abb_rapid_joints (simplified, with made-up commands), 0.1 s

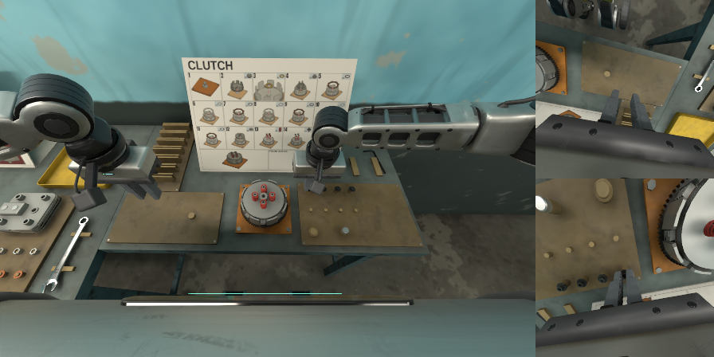R joints 74 36 -100 108 72 -76 76, 382 -116 32, 0 0 -100, 1 100 0, 8. L joints 64 71 -72 135 79 -91 62, 305 249 133, 0 0 -100, 1 100 0, 22. Torso joints 443. Base. Head 0 57. Camera 110 0 493, 54 0 -84, 0 -100 0
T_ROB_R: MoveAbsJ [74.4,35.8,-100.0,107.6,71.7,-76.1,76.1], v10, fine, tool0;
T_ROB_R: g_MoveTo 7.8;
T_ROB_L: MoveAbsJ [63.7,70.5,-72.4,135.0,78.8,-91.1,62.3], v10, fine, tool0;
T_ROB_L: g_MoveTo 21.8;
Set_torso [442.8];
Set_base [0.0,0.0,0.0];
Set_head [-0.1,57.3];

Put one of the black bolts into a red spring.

T_ROB_R: MoveAbsJ [74.5,35.8,-100.0,107.7,71.8,-76.2,76.1], v10, fine, tool0;
T_ROB_R: g_MoveTo 0.0;
Set_head [0.0,57.2];
